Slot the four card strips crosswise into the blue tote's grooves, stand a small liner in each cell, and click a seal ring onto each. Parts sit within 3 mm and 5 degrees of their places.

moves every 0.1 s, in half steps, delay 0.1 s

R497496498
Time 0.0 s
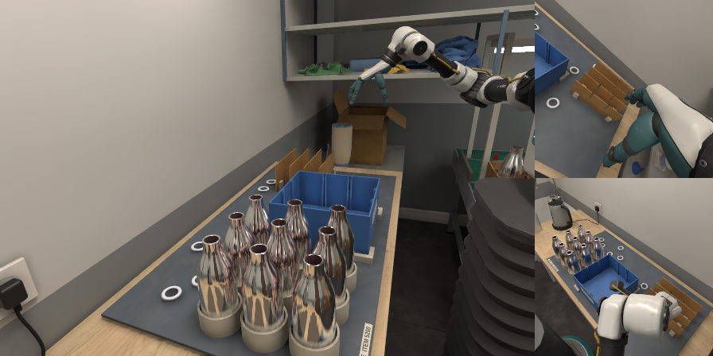C521 R588542538500600500405500531096t515488623i521606624m504606625r487607622l472604602e680536529

R496488500500502500500
R494476501502504501500
R487484506501512503500
R480508516502522504500
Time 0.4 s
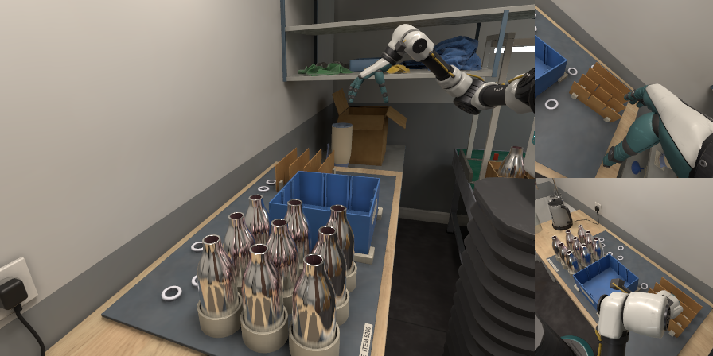C521 R587540539499600500406499533096t515488623i521606624m504606625r487607622l472604602e674541529

R474536522504532505500
R471554527506538506500
R471566527506538506500
R472574525506536506500
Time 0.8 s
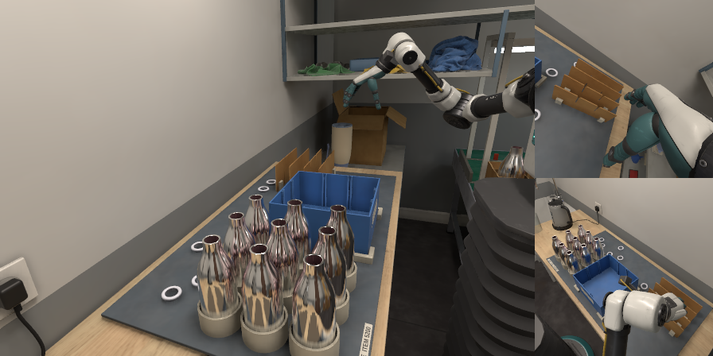C521 R582548543496600503415495552096t515488623i521606624m504606625r487607622l472604602e666553526

R478570519504528505500
R486558510503516502500
R496536502
R499516497502502501500
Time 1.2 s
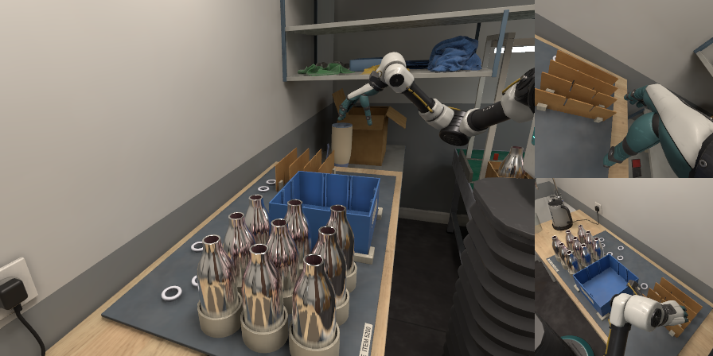C521 R579561547494600506424492565096t515488623i521606624m504606625r487607622l472604602e661566520

hold
hold
hold
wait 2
R499494497
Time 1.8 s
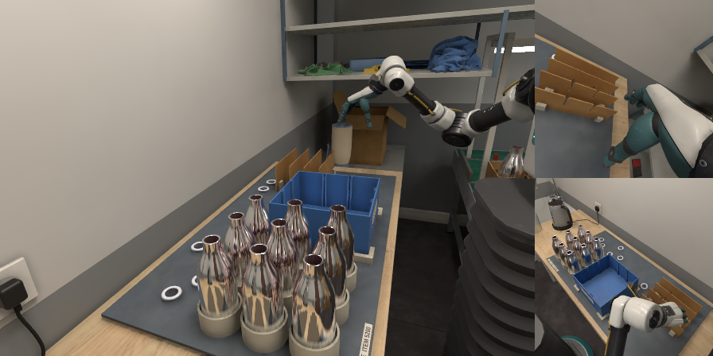C521 R579562547493600506425491565096t515488623i521606624m504606625r487607622l472604602e662567520

R499492494
hold
hold
hold
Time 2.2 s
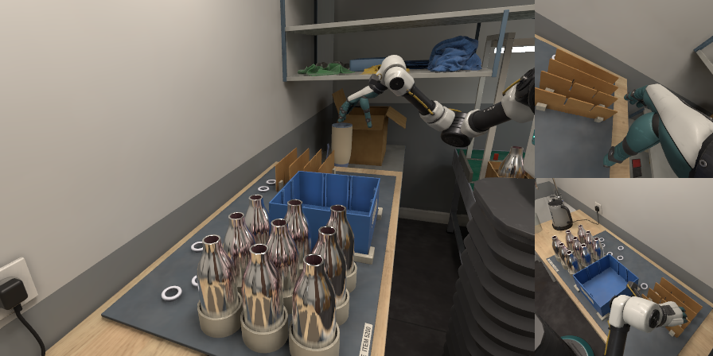C521 R579562547493600506425491565096t515488623i521606624m504606625r487607622l472604602e662567520

hold
B498498503
B495495508
R501496498 B492491513
B489488518
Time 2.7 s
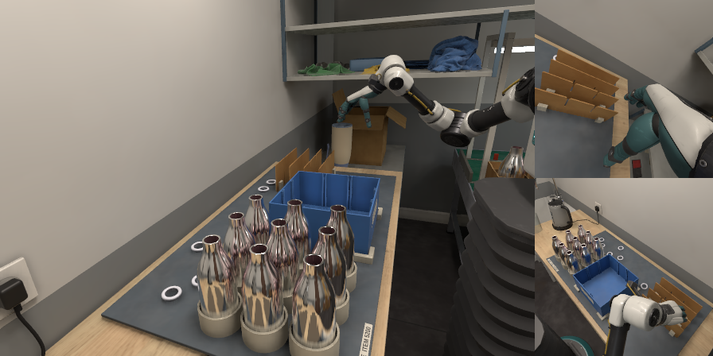C521 R578562546494600506424491564096t515488623i521606624m504606625r487607622l472604602e662567520

B486485522
B484482527
B482479530
B479477534
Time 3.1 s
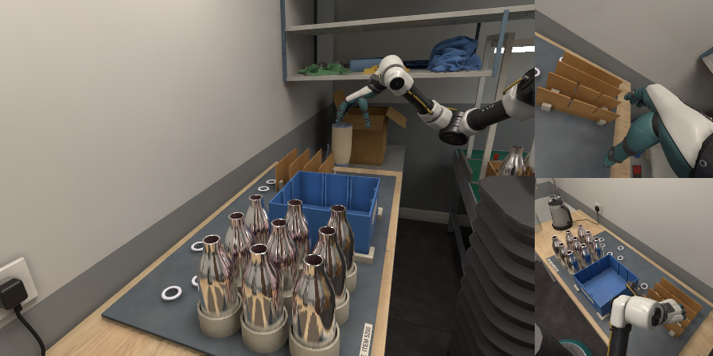C521 R576562546493600506420491559096t515488623i521606624m504606625r487607622l472604602e662567525

B477474538
B476472541
B474470544
B473468546
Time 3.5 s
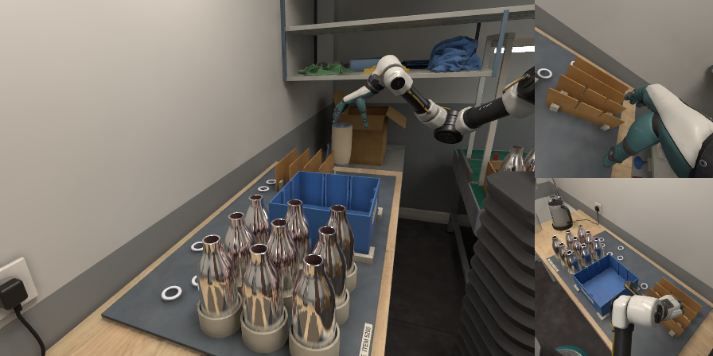C521 R573562544492600505414491550096t515488623i521606624m504606625r487607622l472604602e660567532

B471467549
B471466550
B470465551
B470464551
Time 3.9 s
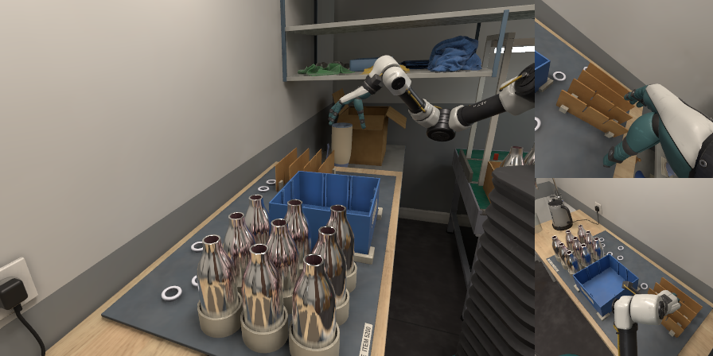C521 R570562540492600504408491537096t515488623i521606624m504606625r487607622l472604602e657567541

B469464552
B470465551
B471466550
B471466550
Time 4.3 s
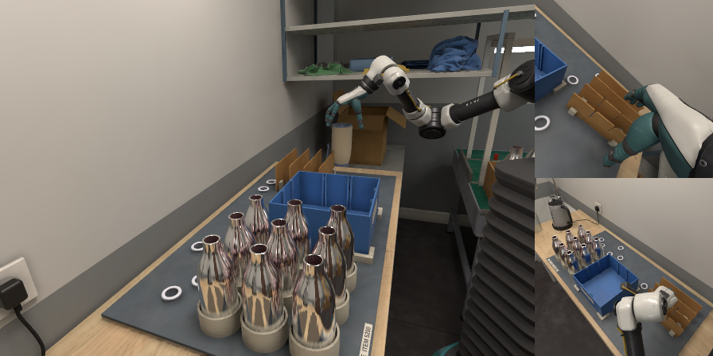C521 R567562537491600502403491523096t515488623i521606624m504606625r487607622l472604602e653567551

B471467548
B472468546
B474470544
B476472541
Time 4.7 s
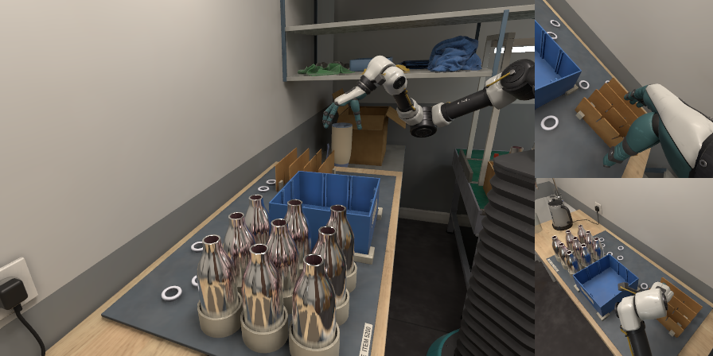C521 R564562532491600501401491509096t515488623i521606624m504606625r487607622l472604602e647567559

B478475537
B480477533
B482480530
B485483526
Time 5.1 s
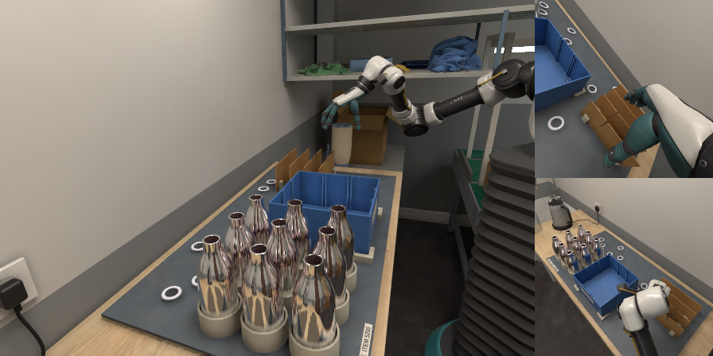C521 R563562529491600500400491498096t515488623i521606624m504606625r487607622l472604602e642567564

B487486521
B490489517
B493492512
B496495507
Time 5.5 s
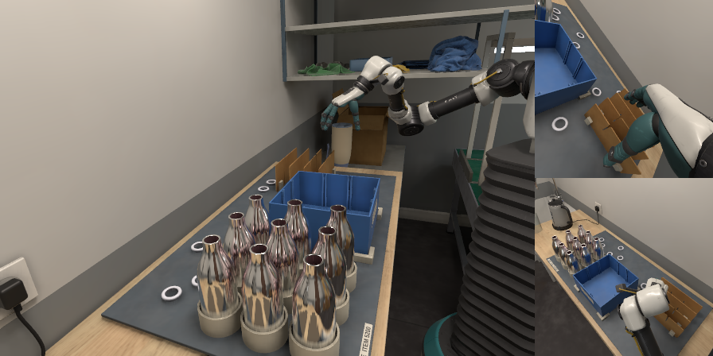C521 R562562527491600499401491491096t515488623i521606624m504606625r487607622l472604602e639567567

hold
hold
R500494496t500501500i500499500m500499500r500499500l500499500
R500486500500502500500t500512501i500488501m500488500r500488500l500491505
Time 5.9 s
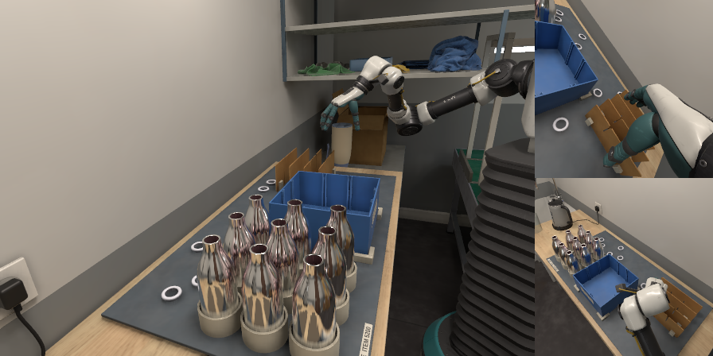C521 R562562526491600499401491490096t515488623i521606624m504606625r487607622l472604602e638567568

R497478508500506500500t500512501i500486501l500492504
R492492521499516502500t500514501i500487500m500488500r500489500
R486514529501524503500t500513500i500488500m500488500r500488500l501489503
R483540539501532503500t500512500i500488500m500488500r500488500l500487502
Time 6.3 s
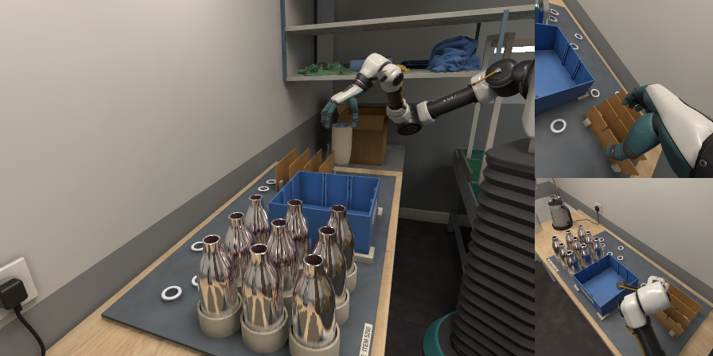C521 R561559528491600499401491494077t515501624i521591625m504594625r488595622l472594607e637567567

R479554544502536501500t500512500i500488500m500488500r500488500l500488501
R477564547501538503500t500511500i500488500m500488500r500488500l500493499
R478570545501538503500t500510500i500488500m500488500r500488500l500492499
R479578544501536503500t500509500i500489500m500488500r500488500l500490500
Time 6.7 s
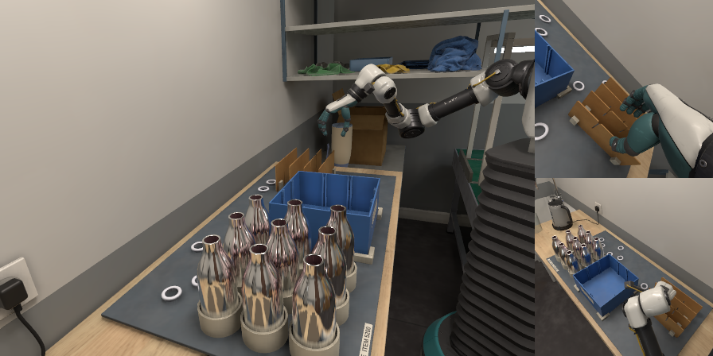C521 R556569537490599502402490517046t515516625i521576625m504579625r488579622l473579610e640571567

R483578539502532501500t500509500i500495500m500495500r500495500l500491500
R488568526502522501500t500503500i500497500m500495500r500495500
R495550511502512501500t500504500m500497500
R501524503t501510497i500493498m500496499
